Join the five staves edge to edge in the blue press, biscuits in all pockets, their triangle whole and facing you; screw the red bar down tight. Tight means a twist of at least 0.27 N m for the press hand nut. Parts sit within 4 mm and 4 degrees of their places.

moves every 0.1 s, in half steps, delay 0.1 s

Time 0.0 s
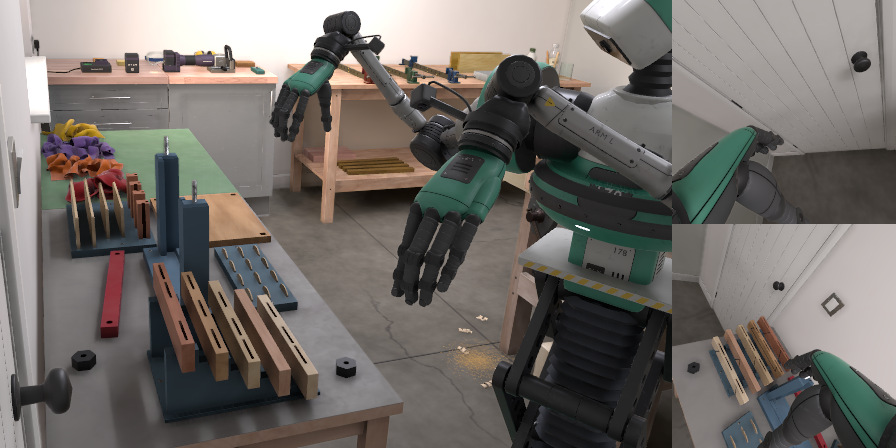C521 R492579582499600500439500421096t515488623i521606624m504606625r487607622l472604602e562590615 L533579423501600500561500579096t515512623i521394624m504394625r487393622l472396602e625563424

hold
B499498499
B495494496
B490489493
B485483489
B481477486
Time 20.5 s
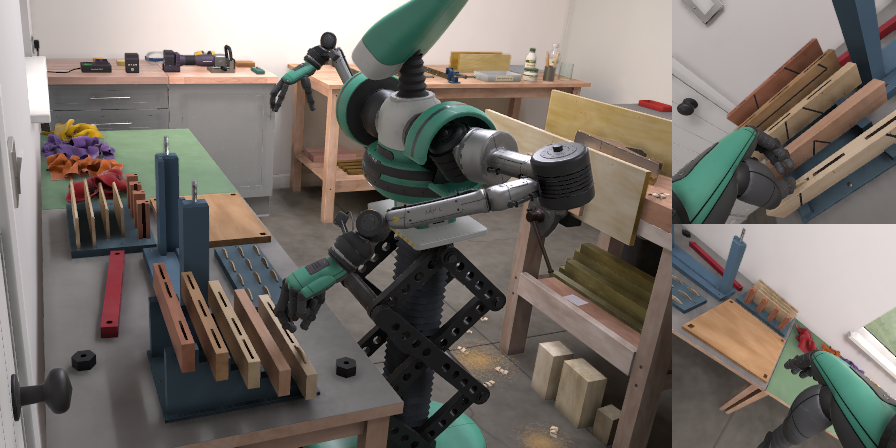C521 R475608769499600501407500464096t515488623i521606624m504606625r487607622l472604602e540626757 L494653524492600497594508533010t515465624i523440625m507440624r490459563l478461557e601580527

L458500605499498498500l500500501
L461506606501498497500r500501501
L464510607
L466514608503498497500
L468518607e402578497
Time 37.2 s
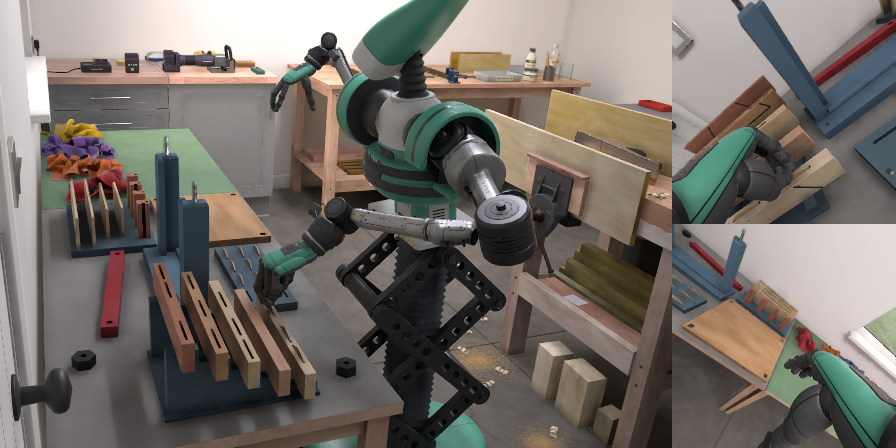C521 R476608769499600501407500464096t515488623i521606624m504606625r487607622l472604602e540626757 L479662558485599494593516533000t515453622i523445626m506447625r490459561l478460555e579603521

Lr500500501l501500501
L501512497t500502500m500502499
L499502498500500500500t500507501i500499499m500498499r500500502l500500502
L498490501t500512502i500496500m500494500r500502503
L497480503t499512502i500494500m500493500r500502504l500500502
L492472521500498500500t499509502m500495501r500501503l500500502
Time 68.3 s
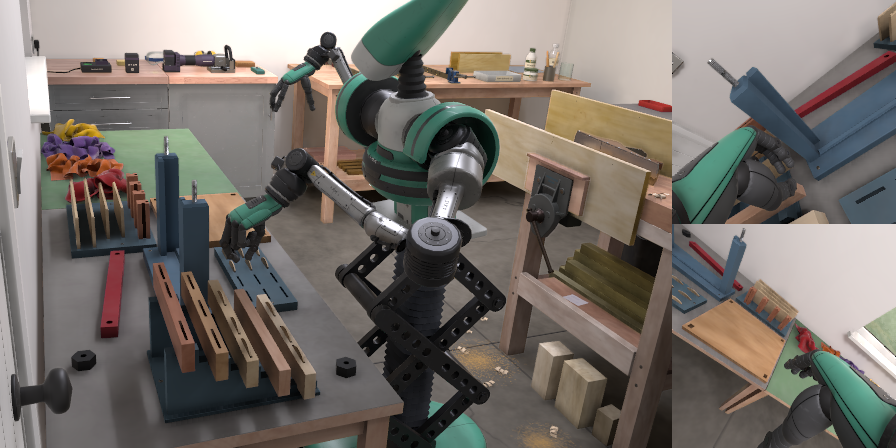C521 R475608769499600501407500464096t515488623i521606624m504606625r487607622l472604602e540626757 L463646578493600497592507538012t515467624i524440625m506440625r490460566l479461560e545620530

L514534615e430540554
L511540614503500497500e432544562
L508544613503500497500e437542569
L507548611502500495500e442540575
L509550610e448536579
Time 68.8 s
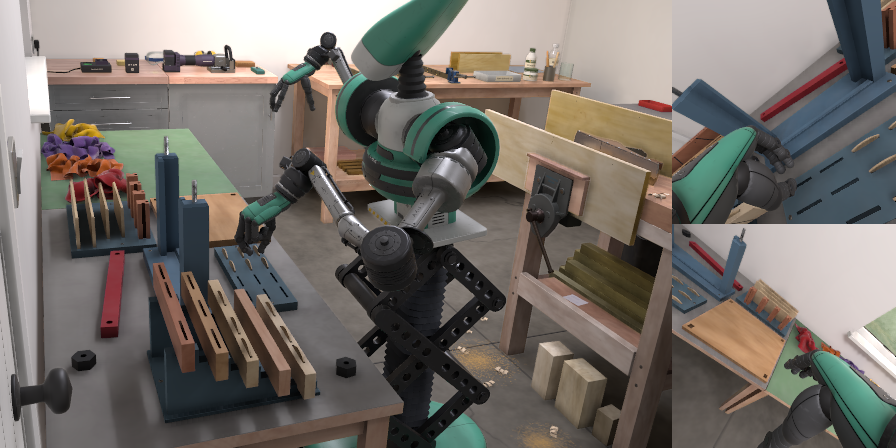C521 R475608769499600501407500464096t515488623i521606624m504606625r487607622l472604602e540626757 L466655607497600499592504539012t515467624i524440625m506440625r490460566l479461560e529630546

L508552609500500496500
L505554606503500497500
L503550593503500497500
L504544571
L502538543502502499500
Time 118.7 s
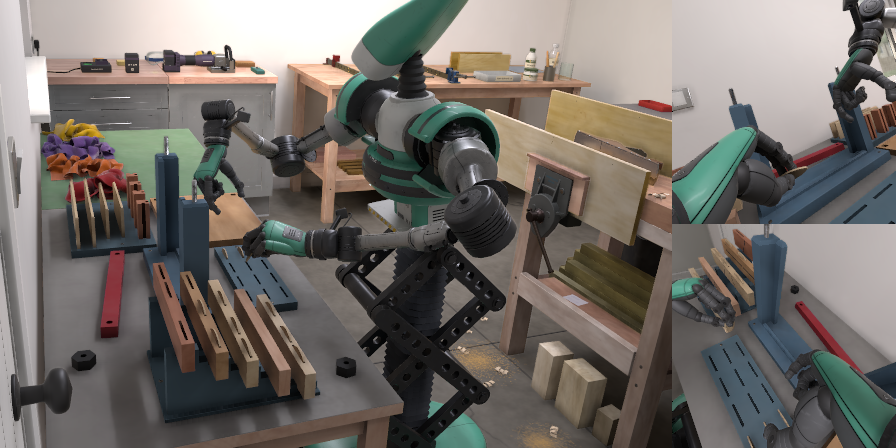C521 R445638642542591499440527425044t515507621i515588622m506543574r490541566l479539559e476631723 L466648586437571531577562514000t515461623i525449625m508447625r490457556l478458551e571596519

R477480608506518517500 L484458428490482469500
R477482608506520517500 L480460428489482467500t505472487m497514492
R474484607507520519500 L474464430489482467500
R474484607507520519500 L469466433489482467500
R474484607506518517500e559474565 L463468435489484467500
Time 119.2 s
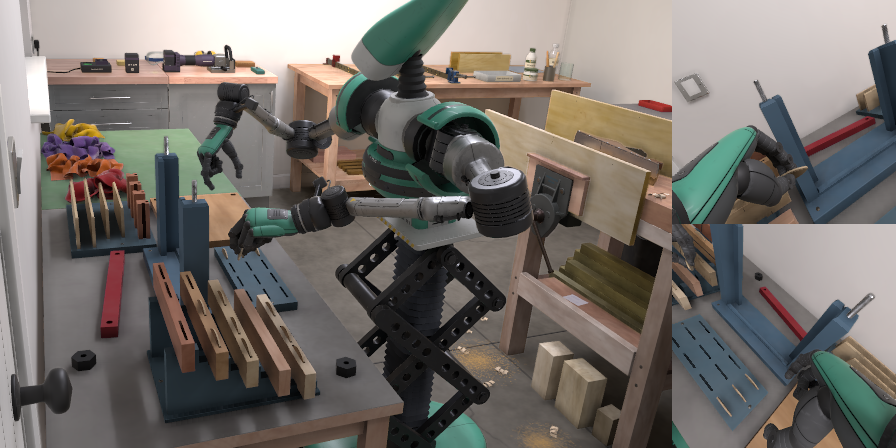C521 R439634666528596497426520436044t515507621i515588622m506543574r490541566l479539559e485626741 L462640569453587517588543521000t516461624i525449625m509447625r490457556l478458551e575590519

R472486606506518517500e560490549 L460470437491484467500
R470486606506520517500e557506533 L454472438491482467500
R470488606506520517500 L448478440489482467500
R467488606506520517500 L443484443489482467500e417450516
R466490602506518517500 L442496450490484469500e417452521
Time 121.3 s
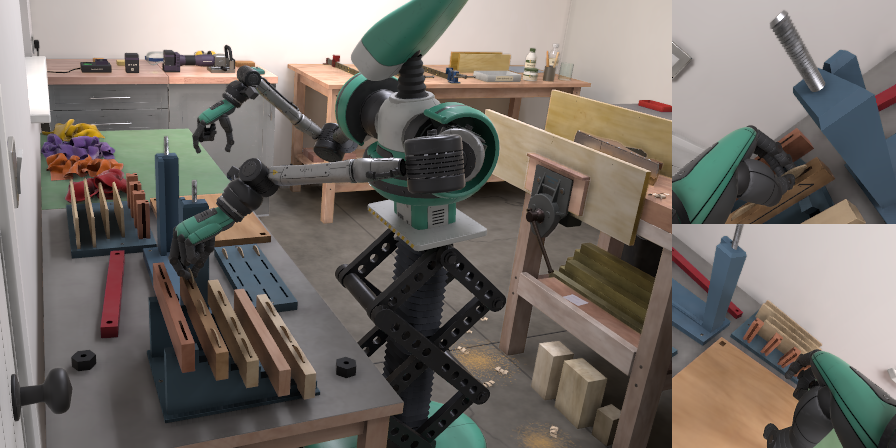C521 R424628713500600500408500462044t515507621i515588622m506543574r490541566l479539559e507629752 L442643544489599496592511538000t516461623i524448625m505448625r490457556l478458551e546576523

L500510500
L500508500t504473487
L500506500
hold
hold
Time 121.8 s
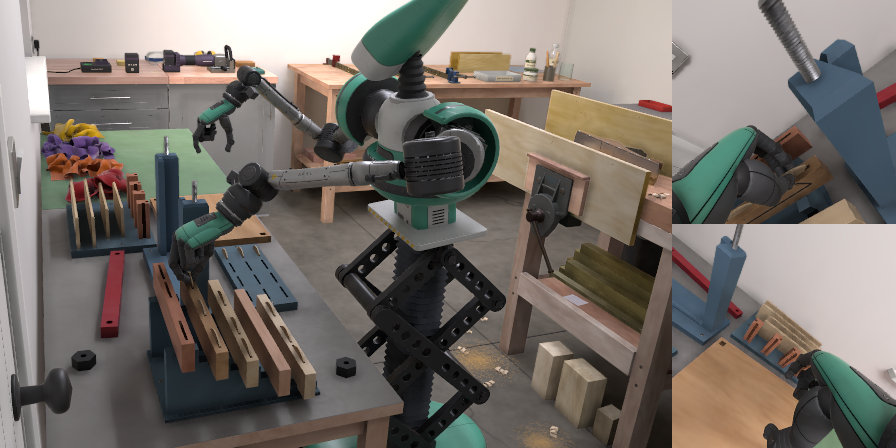C521 R424628713500600500408500462044t515507621i515588622m506543574r490541566l479539559e507629752 L441644544489599496592511537000t515461623i524448625m505448625r490457556l478458551e546577523

L500502500t504478490i497512495m500510494
L500500500t501491497i499505498m500504498
L500498500t500501500i500499500m499500500
L500494500t500501500m499499500
L501484502t500502500i500498500m500498500
L503474501t500498500i499502500m502501500r500502510l501503509
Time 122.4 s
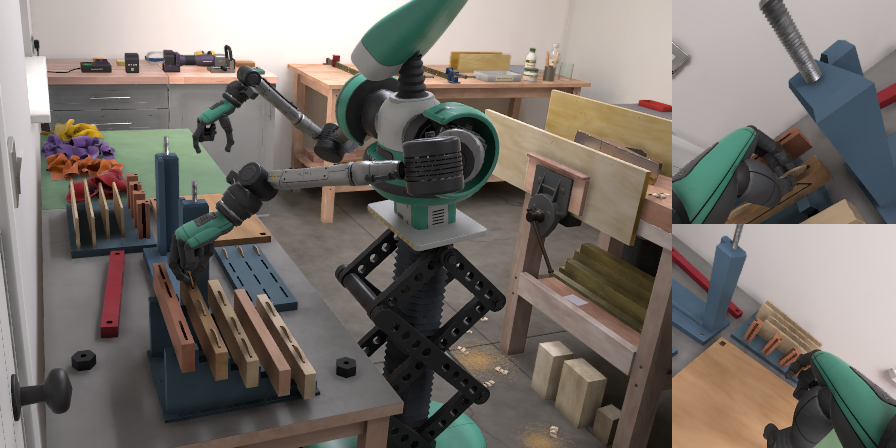C521 R424628713500600500408500462044t515507621i515588622m506543574r490541566l479539559e507629752 L441644544490599496592511538002t515463624i524446626m505446625r490457556l478458551e546577523

L503478501t501490497i498506498m501505498r500502509l501502507
Lt502483494i497509496m500508496r500501504l500501503
L500506500t502483493i498509496m499508496r500500497l501500498e498496501
L500516500r500500497l501500498e496498502
L500520500t502487495r500500497l501499498
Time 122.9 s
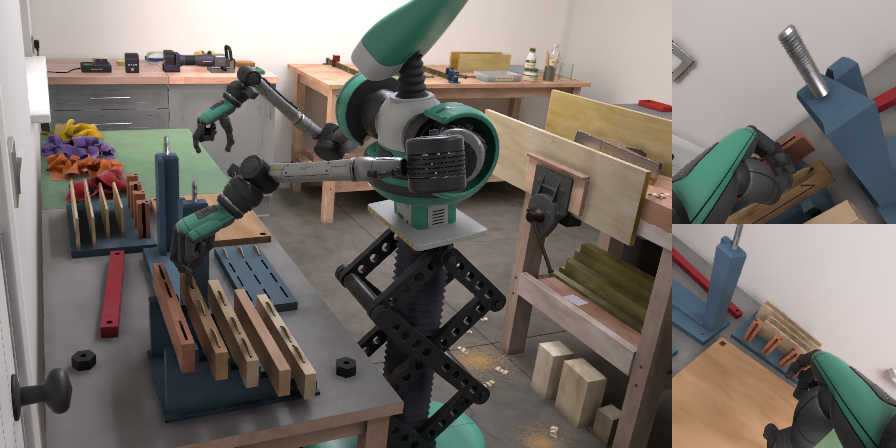C521 R424628713500600500408500462044t515507621i515588622m506543574r490541566l479539559e507629752 L442641544489599496592511537000t515456622i523449624m506450623r490459562l479461556e547576523

L502522499t500503503i500500501m501496502r500500505l500500504
L502516499t500502503
R499500498 L504518498t500501502i500499500
Lt500499499i499504498m500503499r500500501
Lr500500498l500500498
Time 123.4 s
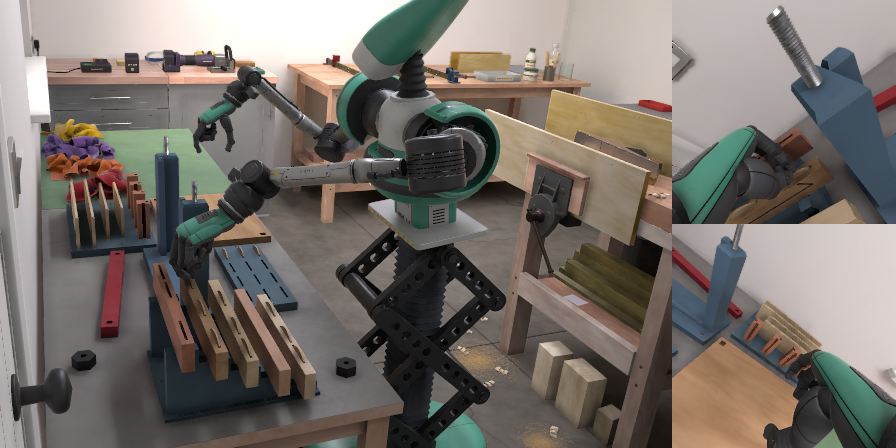C521 R424628713500600500408500462044t515507621i515588622m506543574r490541566l479539559e507629752 L442643544488599496592512537000t515454623i524447626m506446625r490460566l479461559e546576523

Lt500499499i498507498m500505498r500500497
Ll500500497
Lr500500498
L502512499t500499500i499504499m500503499
L500502500500500500500t500504501i500499500m500498500r500500501l500500501
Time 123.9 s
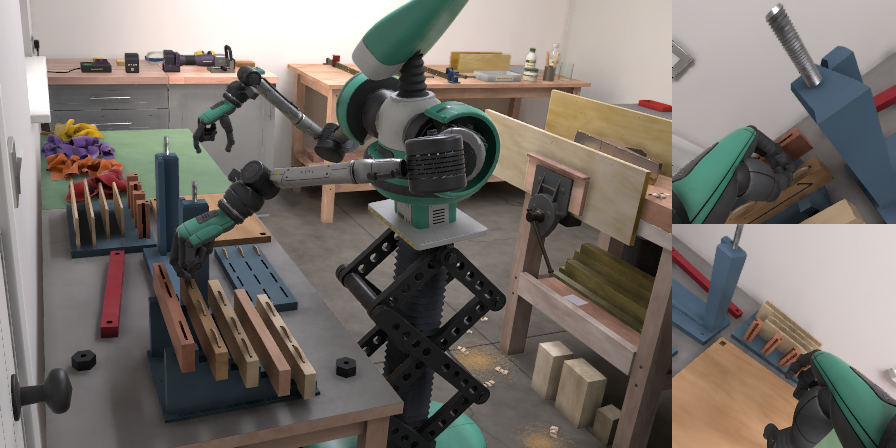C521 R424628713500600500408500462044t515507621i515588622m506543574r490541566l479539559e507629752 L442643544488599496592512537000t515455623i524448626m507447625r490460563l479461557e547576523

L503492503t500510501i500494499m500494500r500500502l500500502
L508482507t500511501i501490500m500492500r500500503
L526472523502498499500t500509502i500493500l500500502
L548468546501496497500t500504501r500500502
L567468568503496497500e531486495
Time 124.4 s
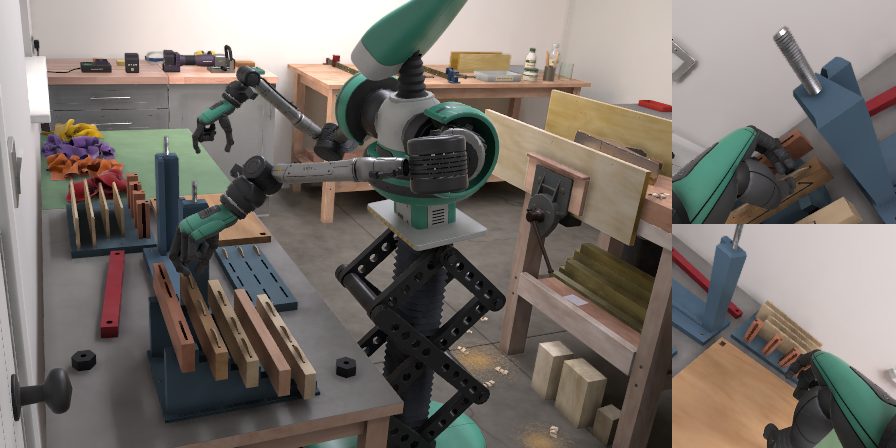C521 R424628713501600500408500462044t515507621i515588622m506543574r490541566l479539559e507629752 L444640546489599496592512538011t515466624i524439626m507440625r490460565l478461558e549576523

L573470581505496496500e525482497
L567474592505496497500e508480503
L557482604505496496500
L541496613
L523512617
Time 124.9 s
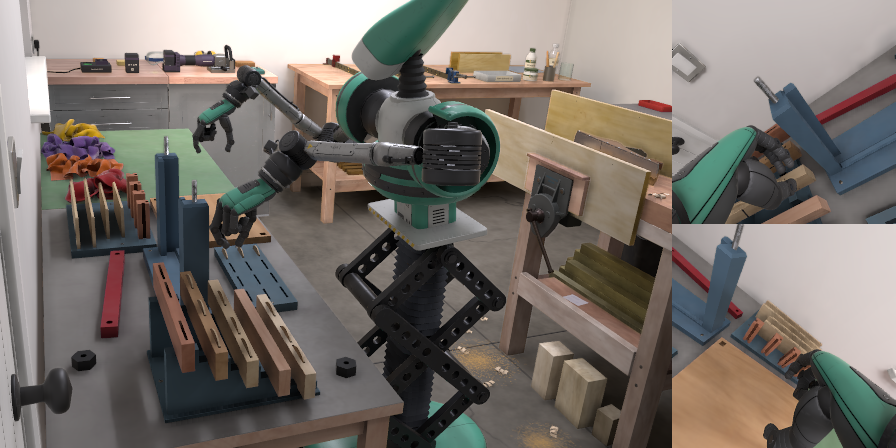C521 R424628713500600500408500462044t515507621i515588622m506543574r490541566l479539559e507629752 L460633566490600499590509542013t515467625i524439626m507439625r490460566l478461559e552572523

L506526618503500497500e402480545
L495536617e392486557
L489542613501502497500e392492566
L488548611500502496500
L489550609
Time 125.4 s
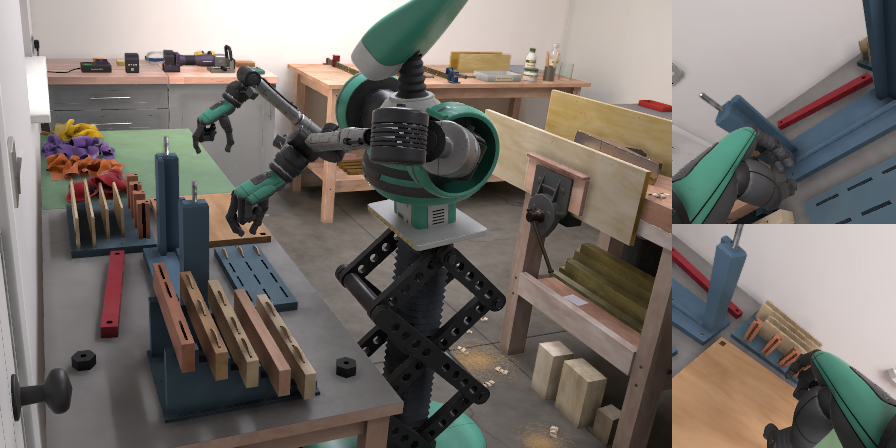C521 R424629713501600500408500462044t515507621i515588622m506543574r490541566l479539559e507629752 L462640595493600500591507542013t515467625i524439626m507439625r490460566l478461559e529568534

L493554609501502497500
L495556608501502497500e418534589
L497556607500502496500e426534594
L499556606500502496500e436536600
L500558606500502496500e447544595
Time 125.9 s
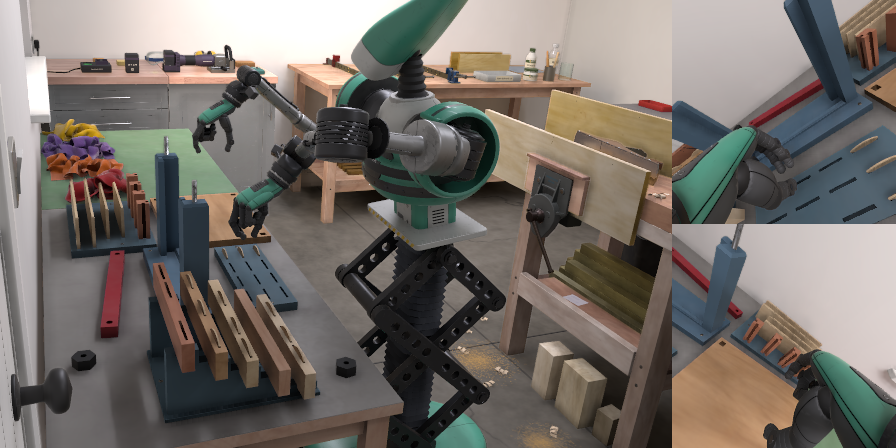C521 R424628713500600500408500462044t515507621i515588622m506543574r490541566l479539559e507629752 L460653622496600500591504541013t515467625i524439626m507439625r490460566l478461559e507575556

L500556606501502497500
L504558604501502497500e467580586
L504554591501502497500e481594568
L504546571501502497500e492588550
L500538544e501568530
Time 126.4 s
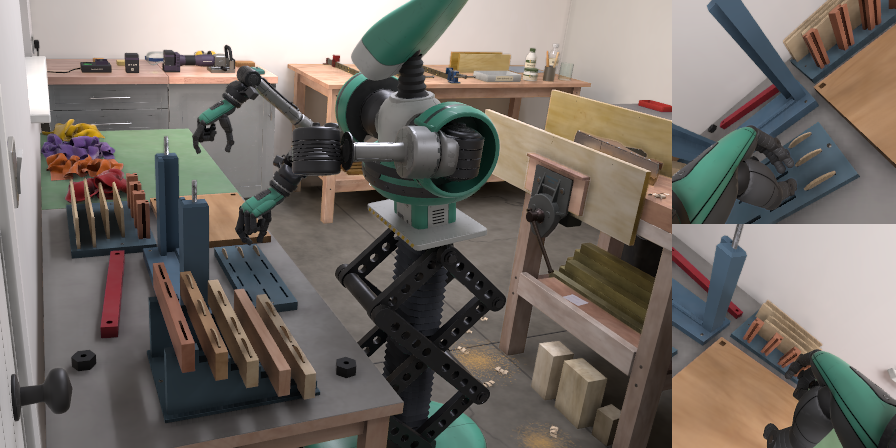C521 R424628713501600500408500462044t515507621i515588622m506543574r490541566l479539559e507629752 L461667648500600500592500539013t515467625i524439626m507439625r490460566l478461559e497591578

L500536520e507558510
L501528502e508544498
hold
hold
hold
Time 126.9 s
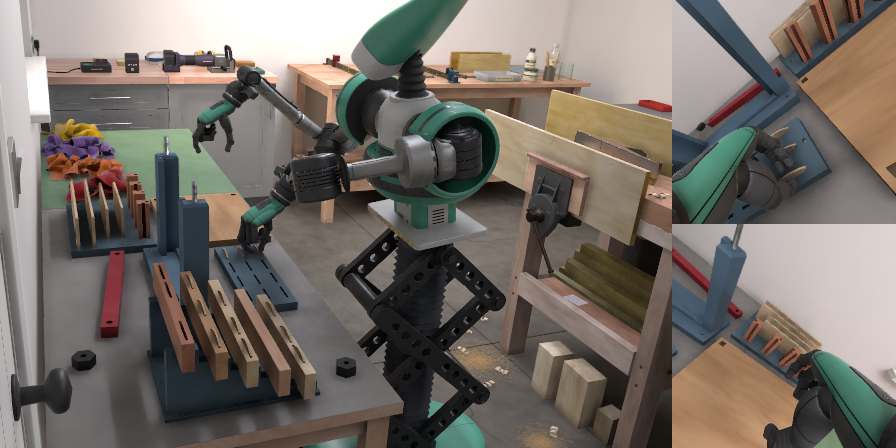C521 R424628713500600500408500462044t515507621i515588622m506543574r490541566l479539559e507629752 L461675654500600500592500539013t515467625i524439626m507439625r490460566l478461559e498604582

hold
Lt500496500i500503500m500502500
L500500500t500494500i500506500m500505500
Lt500494500
Lt500494500i500506500m500505500
L500496500t500495500i500506500m500505500
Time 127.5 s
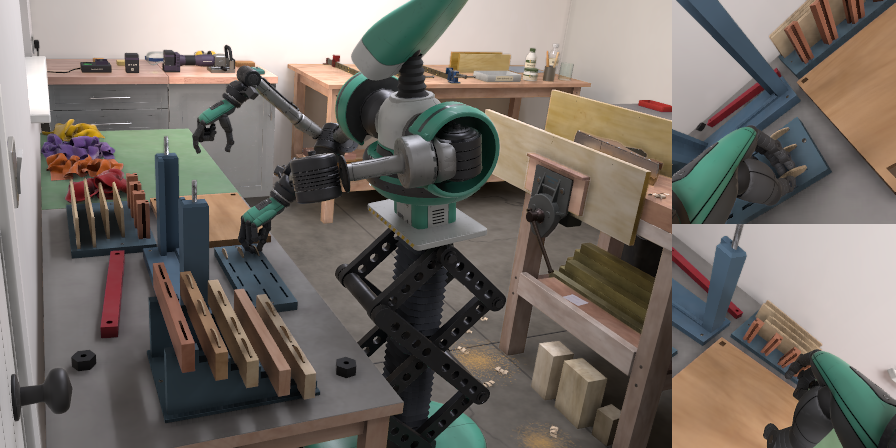C521 R424628713500600500408500462044t515507621i515588622m506543574r490541566l479539559e507629752 L461675654500600500592500539003t515462625i524444626m507443625r490460566l478461559e498604582

L501484502t500500499i500501499m500503500e504508494
L500472496t501486495i498506497m499504497r500500499l501500499e507518486
L503468472t503474489i497510495m499509495r500500497l501500497e514528463
L504472443t504466483i496515493m498513492e518518439
L504474414t505469484r500500497l501500497e523498417
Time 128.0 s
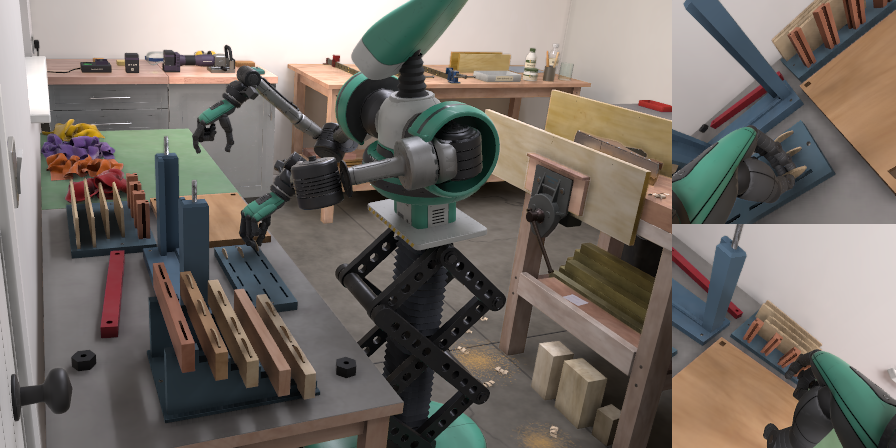C521 R424628713500600500408500462044t515507621i515588622m506543574r490541566l479539559e507629752 L461671652500600500592500539000t515460625i524447625m507445625r490460565l479461558e499607579

L504470395499498503500r500500497e528478403
L504468386497498503500t506470485i497516493l500500498e536470397
L504466386m503513493r499500497l500500498e546468399
L503464386496500502500e554466402
L504466386t505470485i501519492m503511494r500499497l500499498e564466404
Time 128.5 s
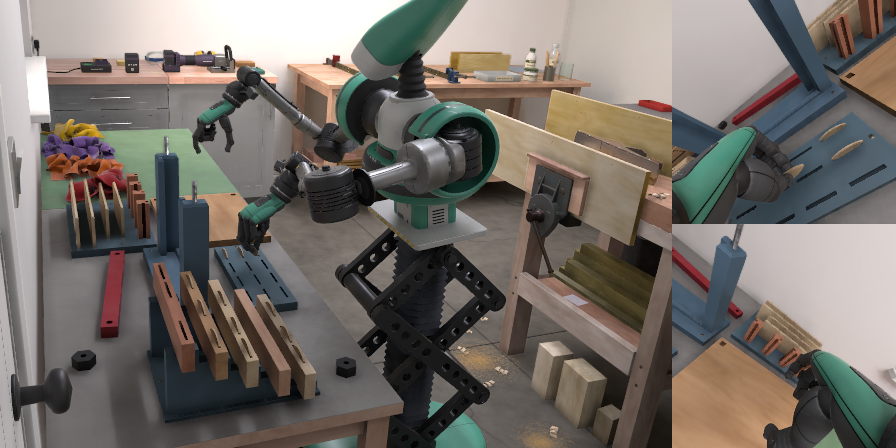C521 R424628713500600500408500462044t515507621i515588622m506543574r490541566l479539559e507629752 L462663627498600499592502540000t513459624i518445626m503447624r490460560l479461554e507603555

L502466385499500503500e572468412
L500466385499498503500e580468417
L500466385i499517492r500499498l500499499e585470426
L500464385498500501500e591472434
L498466386498500501500e592476442
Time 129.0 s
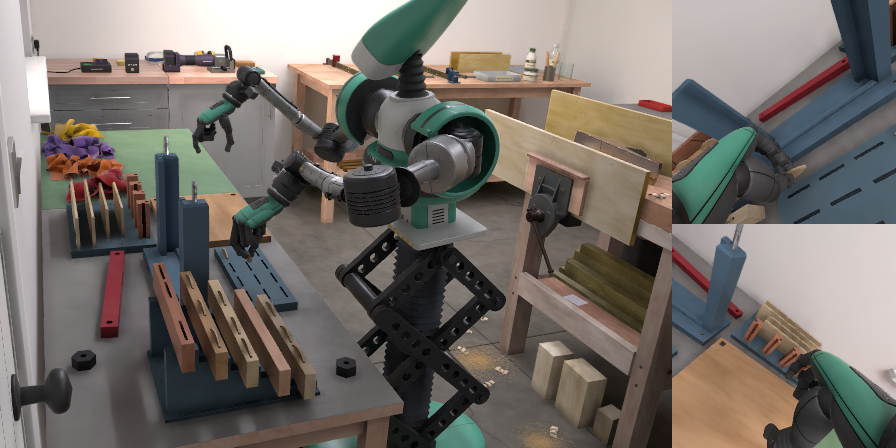C521 R424628713500600500408500462044t515507621i515588622m506543574r490541566l479539559e507629752 L462655599496600498592504540000t515459624i523447626m508446625r490459557l479459552e525595533

L495464385497500503500i495512494m496515492r499499499l500499499e593478453
L495464385e589482463
L494462386e589484468
L494464386e581486476
L492464387498500501500t507469485i495515494r500499500e570488485
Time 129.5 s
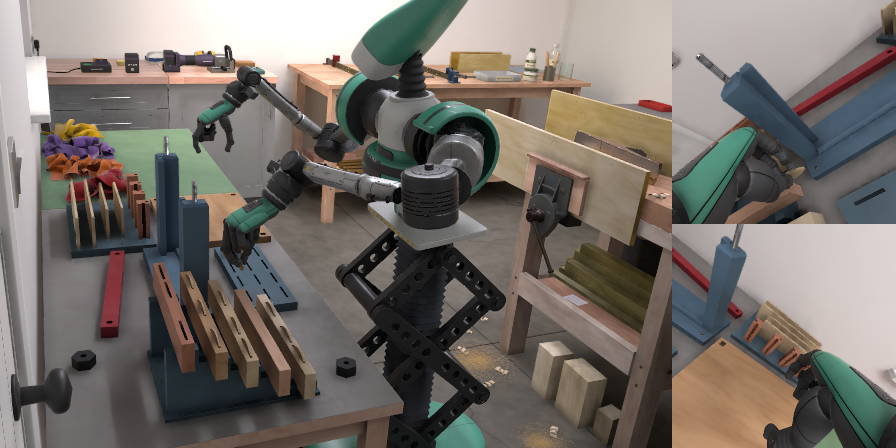C521 R424628713500600500408500462044t515507621i515588622m506543574r490541566l479539559e507629752 L461646570495600497592506540000t512459624i525447625m501446624r490458556l478458551e548590522

L489464386499500503500e564492490
L489462386e552490494
L491468385499500503500i497517492
L487466387
L485462386
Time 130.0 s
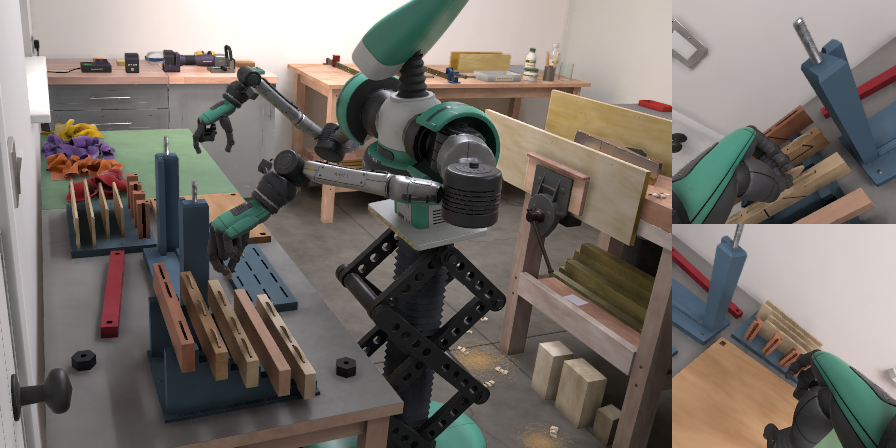C521 R424629713501600500408500462044t515507621i515588622m506543574r490541566l479539559e507630752 L459638542494600497592507539000t512459624i519446626m501447624r490457556l478458551e563587519

L487468387
L486470385499500503500t506470485i503519491
L485474386
L483480382e487492501
L483488387498502501500i495514494e477492502
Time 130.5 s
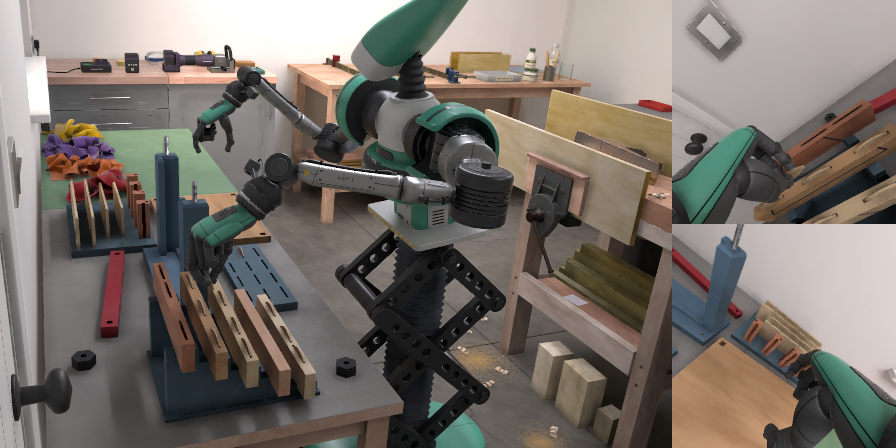C521 R424628713500600500408500462044t515507621i515588622m506543574r490541566l479539559e507629752 L454629510493600497592508539000t513461624i526449624m501447624r490457556l478458551e565587519

L483504397e475496503
L487522416
L491534447
L494532477
L498522496
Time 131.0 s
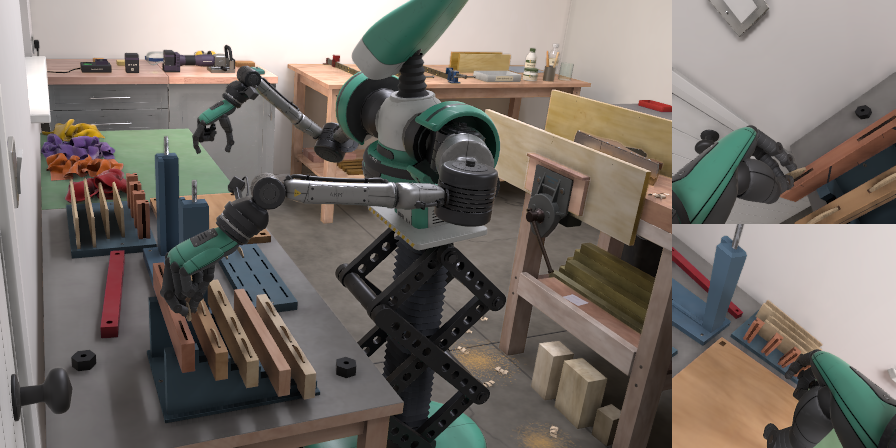C521 R424628713500600500408500462044t515507621i515588622m506543574r490541566l479539559e507629752 L451632490493600497592508538000t513461624i525449625m501447624r490457556l478458551e560587519

Li495514493
L501500502
hold
Lt506467484i492513493m504514492
L498502501503494497500
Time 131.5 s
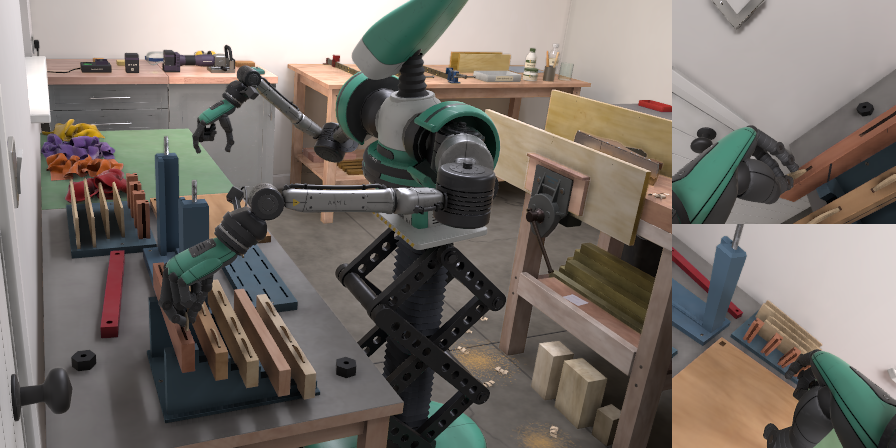C521 R424628713500600500408500462044t515507621i515588622m506543574r490541566l479539559e507629752 L451635489492600496592509538000t512461625i527451624m501447624r490457556l478458551e559588519

L492504502508482488500
L487506501510478484500i492514493
L489508501506486489500
L495510498
L499510498t508467484m504515491
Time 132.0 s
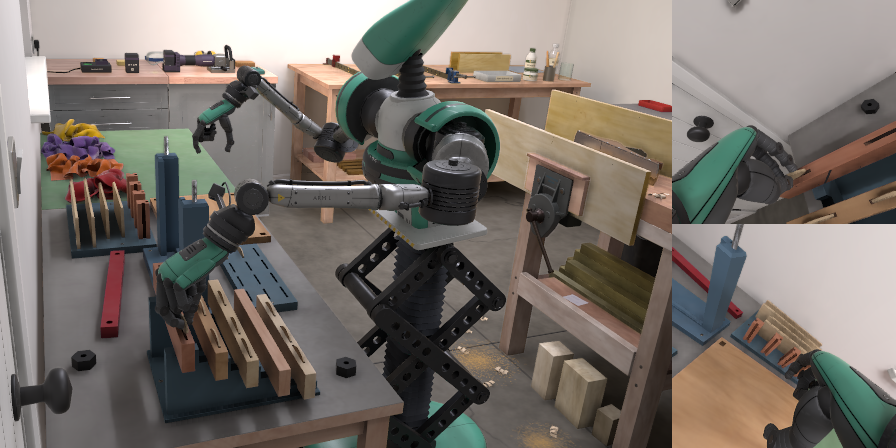C521 R424628713500600500408500462044t515507621i515588622m506543574r490541566l479539559e507629752 L449636490500600501588499548000t511461624i525450625m501447624r490457556l478458551e553587520

L502508499
L501508502
L501506502t507466483i495516492m501512493
hold
hold
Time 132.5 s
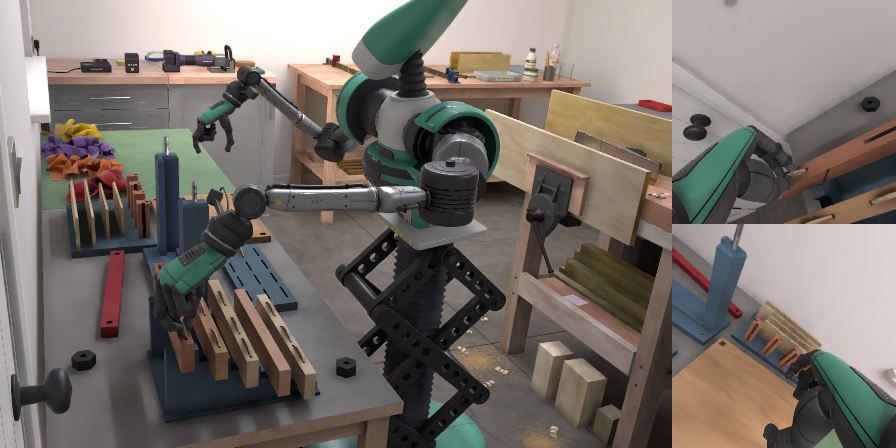C521 R424628713500600500408500462044t515507621i515588622m506543574r490541566l479539559e507629752 L449638490501600500587499548000t512461624i524449625m503447624r490457556l478458551e553588520

Lt509467484i497515493m503516491
hold
Lt506475490i497511495m502514492
Lt500491497i496505498m498505497
Lt497501500i498500500m494500500
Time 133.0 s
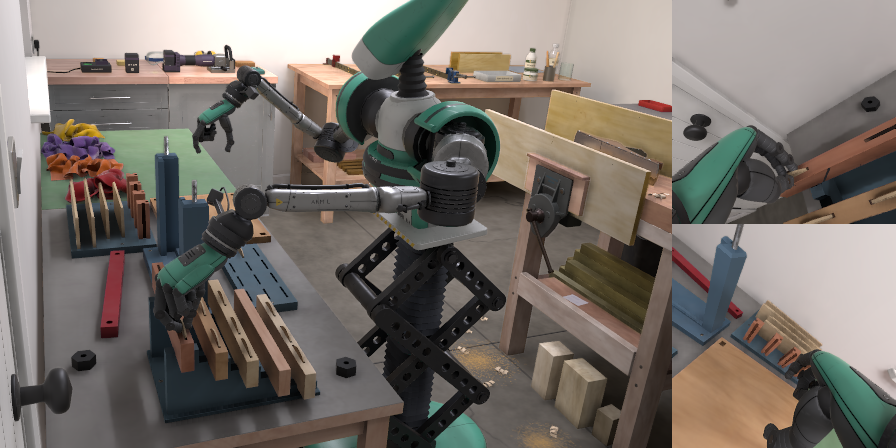C521 R424628713500600500408500462044t515507621i515588622m506543574r490541566l479539559e507629752 L449638490501600500587499549000t514461625i525449625m508447624r490457556l478458551e553588520

Li499499500m494498501
Lt499501499i500498499m497498500
Lt500501499i500497500m499497500
Lt501505499i500493500m500494500r500502502l500501502
Lt503505500i500492501m501492501r500501504l500501503
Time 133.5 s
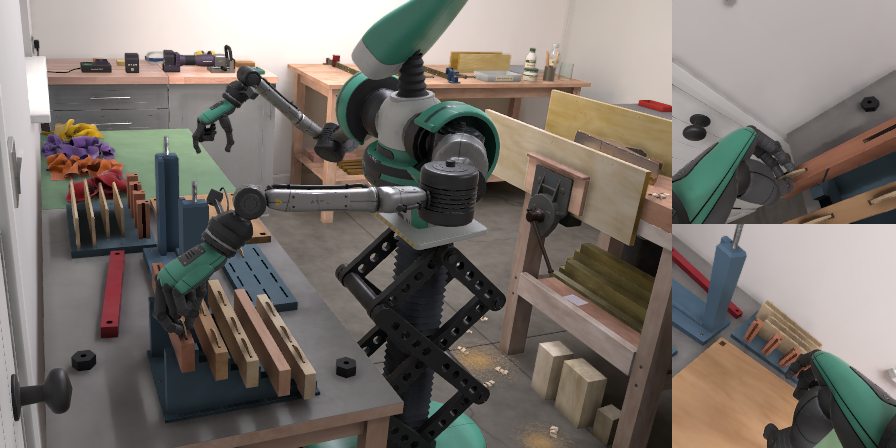C521 R424628713500600500408500462044t515507621i515588622m506543574r490541566l479539559e507629752 L449639490501600500587499548003t511464624i523447625m502444624r490457556l478458551e553588520

Lt503503501i500492501m502494501r500503504l501502506
Lt502500500i501497500m504496500r500501506l501501504
Lt501499500i501500500m503499500r500500504l500500503
L500496500m502502500r500500504l500500502
L500494500i500501500m501503500
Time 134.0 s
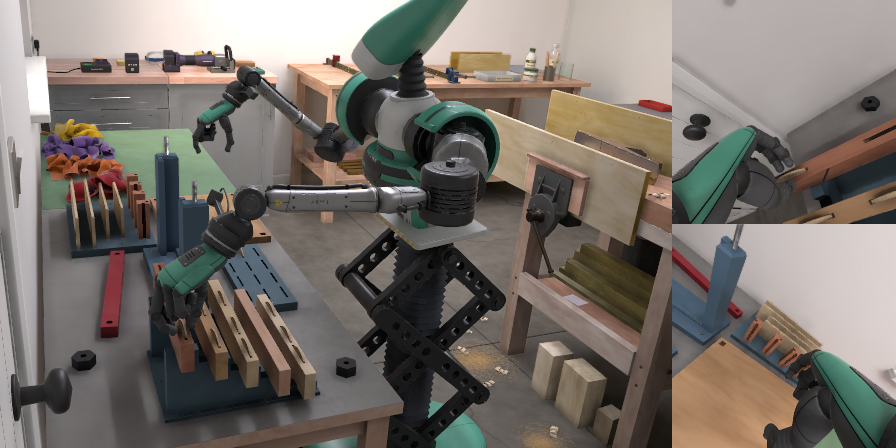C521 R424628713500600500408500462044t515507621i515588622m506543574r490541566l479539559e507629752 L449639490501600500587499548015t514467624i524438625m505436625r490460563l478460557e553588520

L502486499r500500502
L502480499t501498500i500503500m500502500l501501502
L502482499t501495500i500505500m500504500r500500501
Li500505500m500504500
L502504499t500496500i500506500m500505500
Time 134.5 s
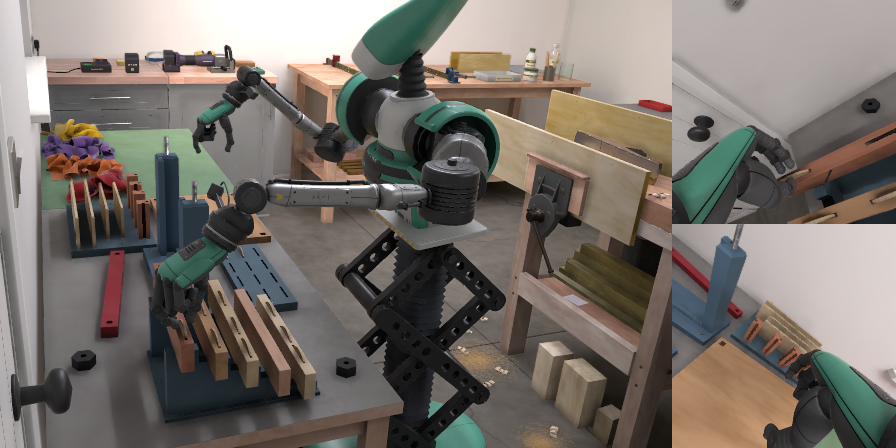C521 R424628713500600500408500462044t515507621i515588622m506543574r490541566l479539559e507629752 L449636489501600500587499548009t515465624i524442626m506440625r490460566l479461559e553587520

L502512499t500496500i500505500m500505500
L502516499t500496500i500505500m500505500
L502514499t500499500i500502500m500500501
L503516501t501493497i499504498m500502498r500500499l500500499
L502516499t502485494i498507497m499506497r500500497l500500497
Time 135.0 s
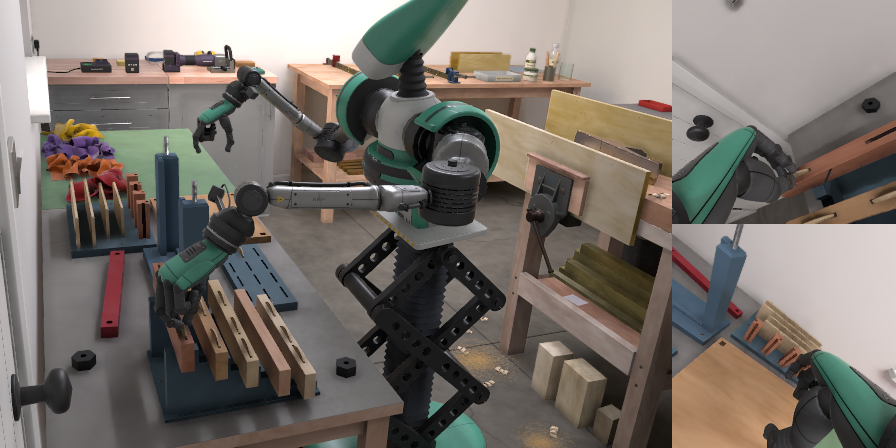C521 R424628713500600500408500462044t515507621i515588622m506543574r490541566l479539559e507629752 L450637489500600500588500548000t515461625i524448626m506446626r490460566l479461560e553587520

L502512499t502480492i497509496m499509495l501500497
Lm499508496r500500497
Lt502482493r500500497l501499497
Li498509496
Lr500500497l500500498
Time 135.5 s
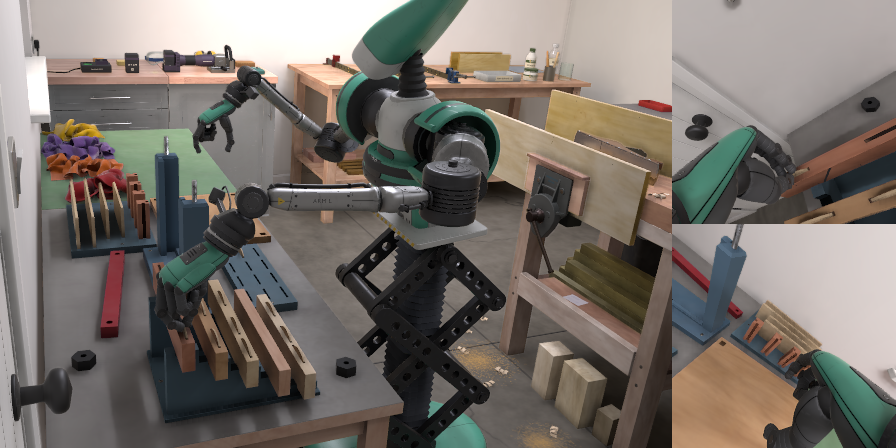C521 R424628713500600500408500462044t515507621i515588622m506543574r490541566l479539559e507629752 L450638490500600500588500548000t515459624i523448625m506446625r490460562l479461556e553588520

L502508499t501491497i499504498m500504498r500500499
L502502499500500500500t500499500i499500500m500500501r500500501l500500501
L500500500t500501500i499499500m500499500
L500498500t500501500i500498500m500499500
L500490500t500502500i500498500m500498500r500500501
L500476500t500502500i500497500m500497500
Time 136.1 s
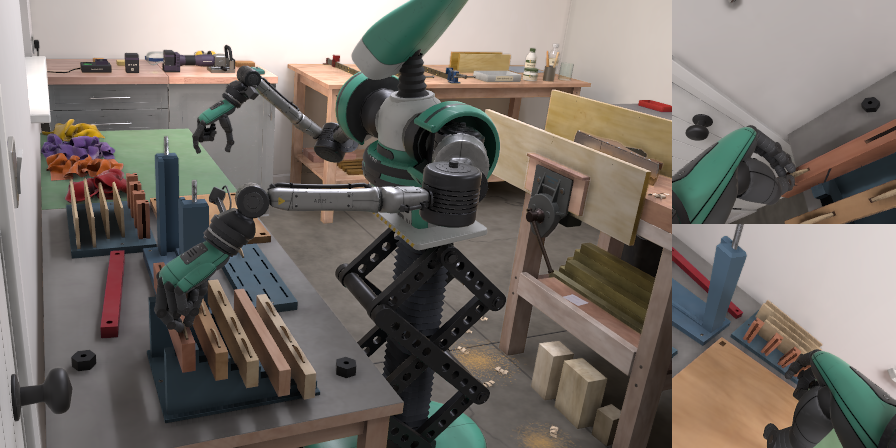C521 R424628713500600500408500462044t515507621i515588622m506543574r490541566l479539559e507629752 L450637489500600500587500548001t514461624i523447625m506445625r490460561l479460555e554588520

L504468514t500505500i500493500m500495500r500500502l500500502
L511472539r500500502
L520484568t501503500r500500502e540490495
L528498593498502501500r500500502l500500502e546492494
L529510610
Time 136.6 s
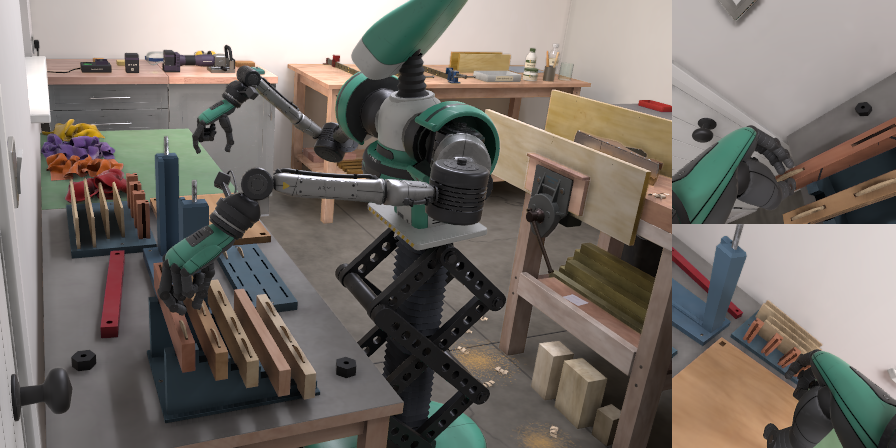C521 R424628713500600500408500462044t515507621i515588622m506543574r490541566l479539559e507629752 L452632496500600500587500548012t514466624i523440625m506440625r490460564l479460557e558586520

L528516617500502500500r500500502
L526518618500502500500l500500501
L525522616
L523524617
L522524618502502499500
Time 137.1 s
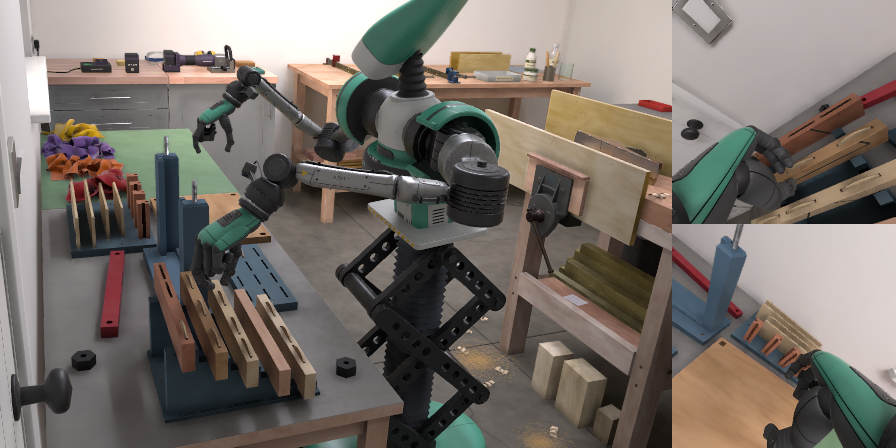C521 R424628713500600500408500462044t515507621i515588622m506543574r490541566l479539559e507629752 L459636524499600498588502547012t515466624i523439625m506439625r490460566l478460559e565587519

L517524618500504500500e478498501
L515528619499504498500
L513528618
L511530618501502497500
L508528617e429504513
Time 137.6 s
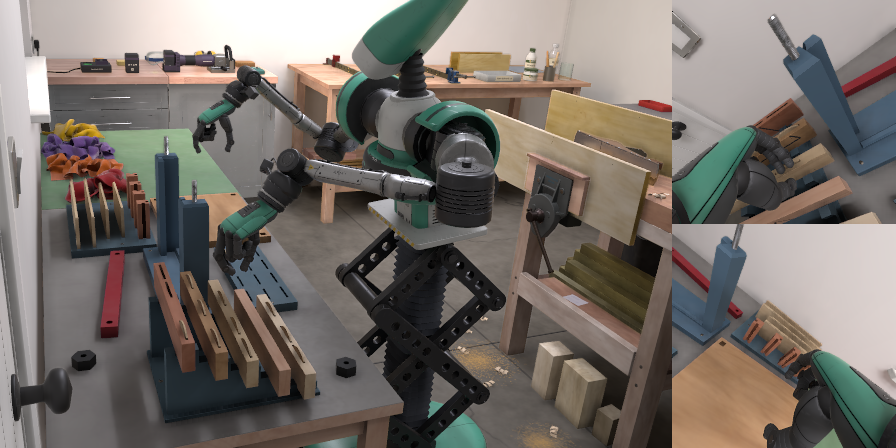C521 R424628713500600500408500462044t515507621i515588622m506543574r490541566l479539559e507629752 L463642554499600498589502545012t515467624i523439625m506439625r490460566l478460559e558587519

L504528617500504500500e419504520
L499530617500504500500e410508529
L496530619e403512538
L493530618502502499500e400516551
L490530617502504499500e403522558
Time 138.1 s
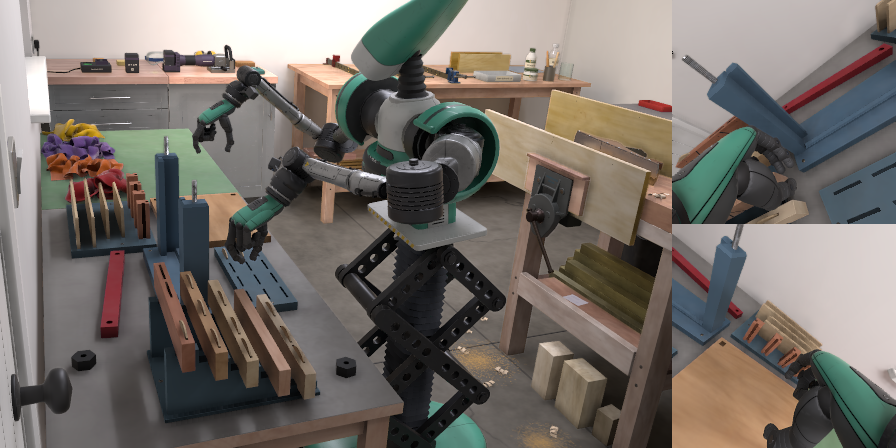C521 R424628713500600500408500462044t515507621i515588622m506543574r490541566l479539559e507629752 L464649583499600498590502543012t515467624i523439625m506439625r490460566l478460559e537589526

L488532616e404524569
L486532617e408526578
L483532616502502499500e416526585
L480532615502504499500e427528591
L478534614502504499500e435530594
